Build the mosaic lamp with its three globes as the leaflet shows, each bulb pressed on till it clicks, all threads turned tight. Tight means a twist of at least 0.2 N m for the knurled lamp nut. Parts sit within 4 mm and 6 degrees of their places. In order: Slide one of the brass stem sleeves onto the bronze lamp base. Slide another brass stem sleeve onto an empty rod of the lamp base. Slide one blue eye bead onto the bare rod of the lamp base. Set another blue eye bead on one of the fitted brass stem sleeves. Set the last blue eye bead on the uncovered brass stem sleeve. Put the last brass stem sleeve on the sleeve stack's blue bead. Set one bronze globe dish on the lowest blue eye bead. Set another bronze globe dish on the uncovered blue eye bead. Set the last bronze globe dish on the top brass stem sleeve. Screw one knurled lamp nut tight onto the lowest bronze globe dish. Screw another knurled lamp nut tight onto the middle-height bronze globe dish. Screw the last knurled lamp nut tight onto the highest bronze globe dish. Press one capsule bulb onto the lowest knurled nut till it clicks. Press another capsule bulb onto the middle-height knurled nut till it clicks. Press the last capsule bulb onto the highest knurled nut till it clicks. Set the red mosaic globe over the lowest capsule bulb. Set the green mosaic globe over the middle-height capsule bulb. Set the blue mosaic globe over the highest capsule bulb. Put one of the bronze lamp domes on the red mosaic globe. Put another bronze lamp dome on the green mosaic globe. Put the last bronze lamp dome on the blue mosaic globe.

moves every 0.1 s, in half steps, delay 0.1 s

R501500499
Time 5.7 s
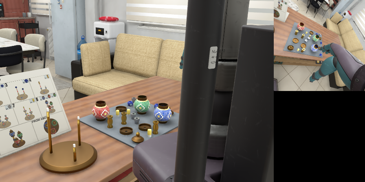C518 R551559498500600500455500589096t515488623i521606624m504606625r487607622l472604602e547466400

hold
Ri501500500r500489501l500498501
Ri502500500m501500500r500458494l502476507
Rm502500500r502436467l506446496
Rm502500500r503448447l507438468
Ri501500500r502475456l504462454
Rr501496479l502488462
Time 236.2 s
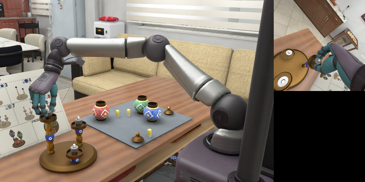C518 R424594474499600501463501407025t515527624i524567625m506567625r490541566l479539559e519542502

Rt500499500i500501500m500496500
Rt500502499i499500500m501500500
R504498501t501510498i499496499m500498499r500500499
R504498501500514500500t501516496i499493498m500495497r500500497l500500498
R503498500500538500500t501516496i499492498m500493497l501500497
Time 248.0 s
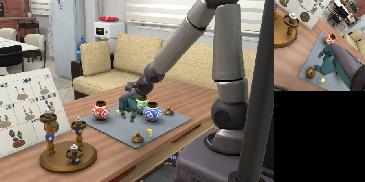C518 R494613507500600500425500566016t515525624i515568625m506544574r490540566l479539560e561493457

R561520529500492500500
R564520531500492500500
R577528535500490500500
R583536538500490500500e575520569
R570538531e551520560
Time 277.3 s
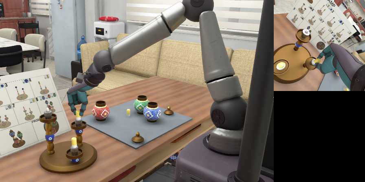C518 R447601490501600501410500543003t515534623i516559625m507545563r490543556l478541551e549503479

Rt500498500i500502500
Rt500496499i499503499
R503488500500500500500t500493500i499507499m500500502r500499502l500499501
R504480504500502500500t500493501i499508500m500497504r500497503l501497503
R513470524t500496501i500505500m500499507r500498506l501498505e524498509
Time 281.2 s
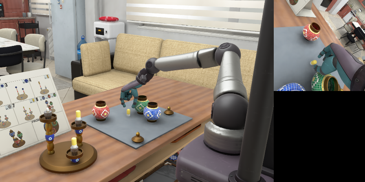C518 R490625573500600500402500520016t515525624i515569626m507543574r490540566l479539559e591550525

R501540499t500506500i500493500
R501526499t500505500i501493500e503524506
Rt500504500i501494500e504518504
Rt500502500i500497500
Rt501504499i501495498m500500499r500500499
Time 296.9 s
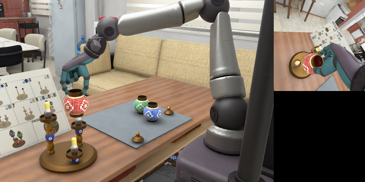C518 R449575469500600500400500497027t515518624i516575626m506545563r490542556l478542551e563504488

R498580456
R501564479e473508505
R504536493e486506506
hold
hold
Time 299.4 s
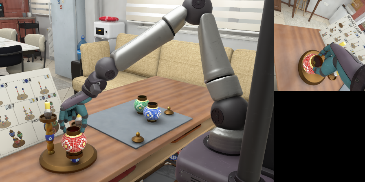C518 R449605462500600499400500494027t515518624i516575626m506545563r490542556l478542551e549506486

hold
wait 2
Rt501513498i501487498
R501500501500498500500t500504499i500496499
Rt500499500i500501500
R501498501t500497500i500503500
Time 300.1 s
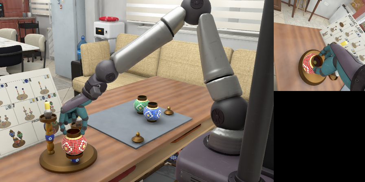C518 R449607462500600500400500494027t515518624i515575626m506545563r490542556l478542551e548506485

R503488500t500495500i500505500
R504472501500502500500t500498500i500502500m500499503r500499502l500499501
R504440504t500495500i500506500m500499505r500500503l501498502
R509414511m500500506r500499503l500499502e548494513
R520408536500504500500m500500506r500499507l501498505e567494520
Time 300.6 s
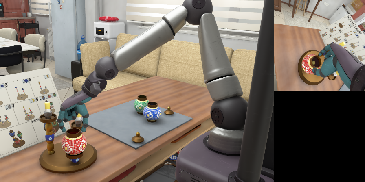C518 R449603462500600500400500494034t515513624i515580626m506544566r490542558l478541552e550505486

R537420566500508500500m500500505l500500504e577496521
R548452594500512500500m500499504l500499503e578500523
R557482611500516500500r500500502l500500502e574504521
R562506618499520499500m500500502r500500502e567508523
R562516621500522500500l501500502
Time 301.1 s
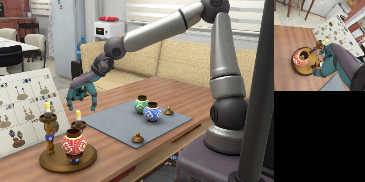C518 R456589476499600500400499500039t515510624i515584626m506543573r490541565l478539557e565505490

R562518621500522500500
R562520621500524500500
R562520621500526500500l500500501
R562520621500526500500
R562520621501528499500e538512512
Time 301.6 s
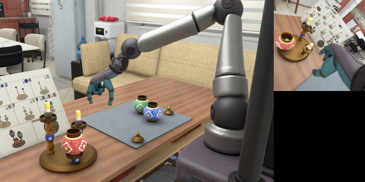C518 R468593501499600499401499517039t515510624i515584626m506544574r490541566l479539559e577506493

R562520621501528499500
R562520621501528499500
R562518621501528499500
R562518621500528500500
R563520619500528500500
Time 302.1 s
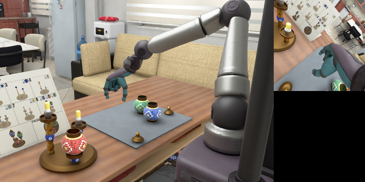C518 R479597524500600500406500534039t515510624i515584626m506544574r490541566l478539559e584509496

R563520619500528500500e520522522
R562520621501526499500e519526527
R562518621503526500500e519530529
R562518621503524500500
R560520619501522501500
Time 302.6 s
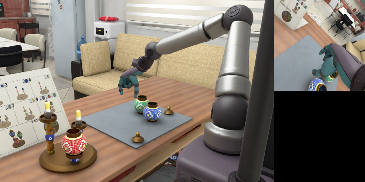C518 R492602552500600499415500553039t515510624i515584626m506544574r490541566l478539559e588514501

R562520618500520500500
R559524615500518500500
R554528605501516499500
R541530578
R526530548
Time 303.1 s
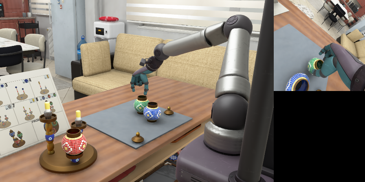C518 R504607576500600499424500565039t515510624i515584626m506544574r490541566l478539559e592523509

R515520522
R506510508
hold
hold
hold
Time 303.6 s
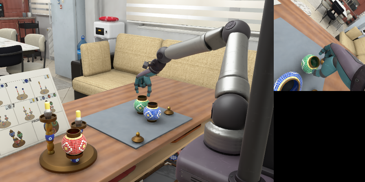C518 R508611583500600500425500566039t515510624i515584626m506544574r490541566l478539559e592527512

hold
hold
R499498496
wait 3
R500510497500502500500
R500524497t500505500i500495500
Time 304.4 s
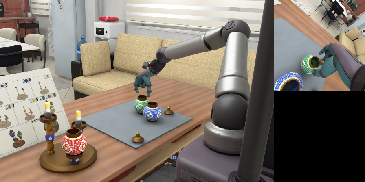C518 R507611583500600500425500566039t515510624i515584626m506544574r490541566l478539559e592527512

R500532497e497514511
R500530497
R500520497t500504500i500495500
Ri500495500
Rt500503500i500495500
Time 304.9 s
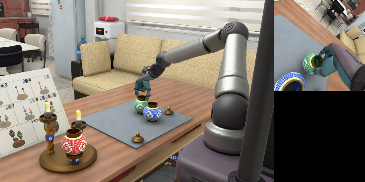C518 R507617583500600500426500567030t515515624i515578626m506544574r490541566l478539559e591528513

Rt500504500i499500500
Rt500501500i500498500
Rt500506499i500491498m500500499r500500499l500500499
R501492499t501512498i502484497m500500497r500500497l501500497
R501478499t501517497i502481496
R494454489i502483497m500500497r500500497
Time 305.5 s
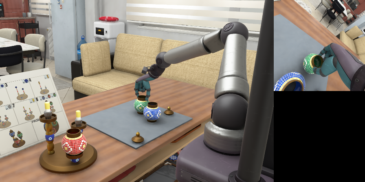C518 R507617582500600500426500567027t515517624i515574625m506544572r490541565l479539558e591529514

R481424471501498501500t501518497i502483497m500500497r500500497l501500498
R464414443501494501500m500500497l500500498
R446418415500490500500m500500497r500500497l500500498
R434434398500484500500m500500497r500500497l500500498e484452459
R427446388500482500500e481458462
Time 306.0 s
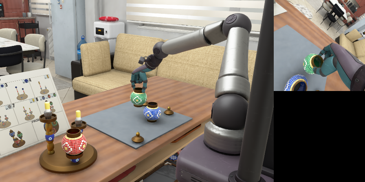C518 R501602573500600500423500564027t515517624i516574626m506544568r490540561l479540555e590521507

R426452384500480500500m500500497r500501497l500501498e480464466
R426454381500478500500
R426454381500476500500m500500497l500501498
R424454383500474500500m500501498r500501498l500501499
R424454383500474500500
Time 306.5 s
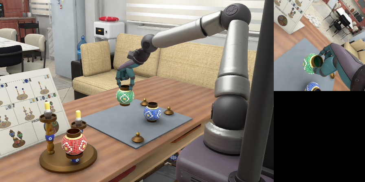C518 R486593549500600501414500552027t515517624i516574626m506544564r490541557l478541552e586512500

R424456383499474499500e473484485
R427456383497474500500r499501499
R427456383499474501500
R427454383499474501500
R426454384500476500500
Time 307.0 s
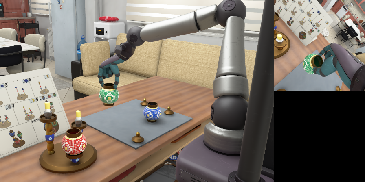C518 R471585528500600500407500537027t515517624i516574626m506545563r490542556l478541551e580508495

R426454384500478500500e452490490
R426456384500478500500
R426458384500480500500
R427462385499482501500
R439474402499488501500
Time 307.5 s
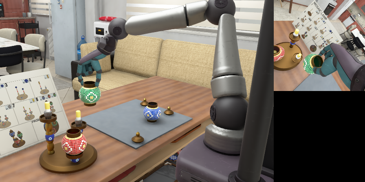C518 R454575501500600500402500520027t515517624i516574626m506545563r490543556l478541551e569506493

R458492429499492501500
R477504458
hold
hold
hold
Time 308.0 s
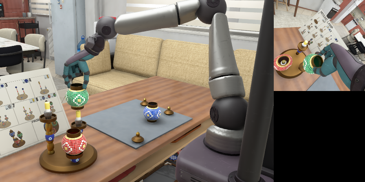C518 R446574489500600500401500515027t515517624i516574626m506545563r490543556l478541551e561505490

R501498499
hold
Rt502518496
R503502500501500499500
R504508499503500497500
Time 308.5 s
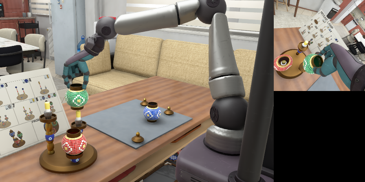C518 R446574489500600500401500515027t515518624i516574626m506545563r490543556l478541551e561505490

R504522499e492506506
R504538499
R504558501501500499500
R503570500
R503566500
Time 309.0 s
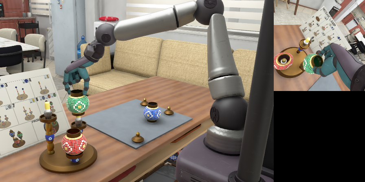C518 R447582489502600501401501515027t516518624i516574626m506545563r490543556l478541551e560506491

R503554500
R503540500
R503530500
R503518500
hold
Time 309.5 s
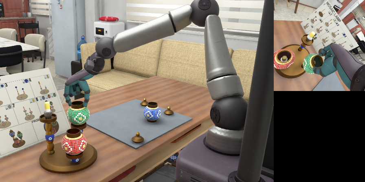C518 R447592489502600501401502515027t516518624i516574626m506545563r490543556l478541551e556507492

hold
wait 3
R504500501
hold
hold
hold
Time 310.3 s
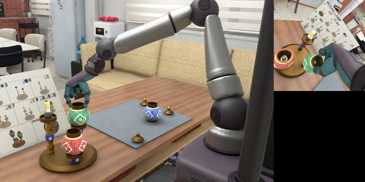C518 R447593490502600501401501515027t516518624i516574626m506545563r490543556l478541551e556507492

Rt501513498i501486497
R503500500500498500500t500504499i500495499
Rt500499500i500501500
R503498500t500497500i500503500
R503488500t500496500i500505500
R506476503500502500500t499493500i500508500m500499505r500500503l500499502
R522462518t500496500i500506500m500500506r500499504l501498505
